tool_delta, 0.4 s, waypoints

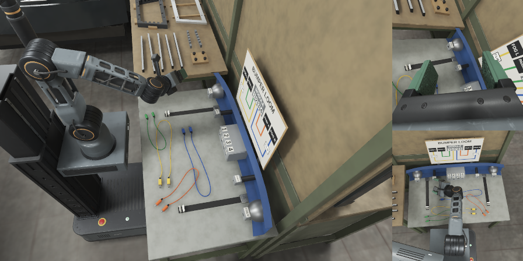R -65 704 772, 39 41 82, 79 -61 -7, 76. Base. Camera 1092, 2 81 58, 100 -3 0

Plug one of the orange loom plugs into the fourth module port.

R449494467520478445491 B500500500
